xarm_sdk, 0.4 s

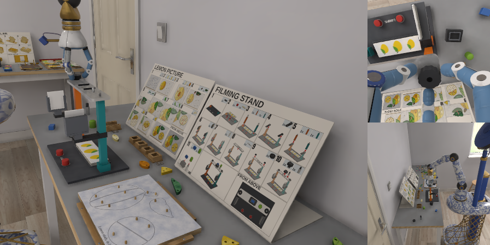R 419 -176 264, 1 0 -100, 63 78 1, 39, tips 0 -28 147, 24 14 147, -24 14 146. Base. Camera 167 -1270 476, 51 79 -33, 85 -53 4
arm.set_servo_cartesian([419.1, -175.6, 264.3, 179.6, 0.3, 140.8])
arm.set_gripper_position(235)
arm.move_thumb(0.0, -27.6, 147.0)
arm.move_index(23.8, 14.2, 146.7)
arm.move_middle(-23.8, 13.8, 146.1)
base.move(0.0, 0.0, 0.0)

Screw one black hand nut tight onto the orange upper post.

arm.set_servo_cartesian([419.4, -175.2, 264.2, 179.8, 0.5, 192.5])
arm.set_gripper_position(232)
arm.move_thumb(0.0, -27.6, 147.1)
arm.move_index(24.2, 13.9, 145.9)
arm.move_middle(-24.0, 13.8, 146.1)
base.move(-0.1, 0.0, 0.0)
